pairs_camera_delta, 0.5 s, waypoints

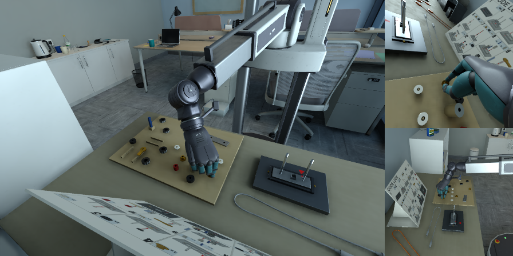R 51 124 509, 14 78 61, 31 55 -78, 0, tips 15 39 122, 16 62 122, 7 32 72, -8 29 65, -17 31 58. Base. Camera 443, -6 -81 -59

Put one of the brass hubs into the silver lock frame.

position x=+167 y=-61 z=-72 rotation rx=+1.0 ry=+11.7 rz=+8.7 thumb thumb_x=+1 thumb_y=+9 thumb_z=-3 index index_x=+1 index_y=-6 index_z=-2 middle middle_x=+0 middle_y=+0 middle_z=+0 ring ring_x=-1 ring_y=+0 ring_z=-1 little little_x=+1 little_y=+0 little_z=+1
